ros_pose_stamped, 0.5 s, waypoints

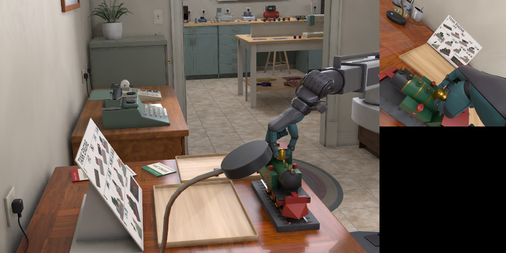R 631 356 171, 1 0 -100, 99 -12 1, 20, tips 15 29 122, 23 65 123, 5 64 123, -8 29 64, -17 31 57. Base. Camera 1218 1713 659, -21 -94 -26, -97 23 -3
pose: {position: {x: 0.6313, y: 0.3559, z: 0.1706}, orientation: {x: 0.748, y: 0.664, z: 0.003, w: 0.004}}
gripper: {position: 0.0202}
thumb: {thumb_x: 0.0146, thumb_y: 0.0292, thumb_z: 0.1217}
index: {index_x: 0.0234, index_y: 0.0647, index_z: 0.1225}
middle: {middle_x: 0.0053, middle_y: 0.0641, middle_z: 0.1227}
ring: {ring_x: -0.0080, ring_y: 0.0289, ring_z: 0.0641}
little: {little_x: -0.0173, little_y: 0.0311, little_z: 0.0566}
base: {forward: 0.0000, left: 0.0000, turn_left: 0.000}

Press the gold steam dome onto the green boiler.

pose: {position: {x: 0.6313, y: 0.3563, z: 0.1672}, orientation: {x: 0.748, y: 0.664, z: 0.002, w: 0.004}}
gripper: {position: 0.0048}
thumb: {thumb_x: 0.0185, thumb_y: 0.0613, thumb_z: 0.1066}
index: {index_x: 0.0213, index_y: 0.0477, index_z: 0.1176}
middle: {middle_x: 0.0053, middle_y: 0.0471, middle_z: 0.1147}
ring: {ring_x: -0.0086, ring_y: 0.0282, ring_z: 0.0640}
little: {little_x: -0.0165, little_y: 0.0308, little_z: 0.0580}
base: {forward: -0.0002, left: 0.0000, turn_left: 0.000}
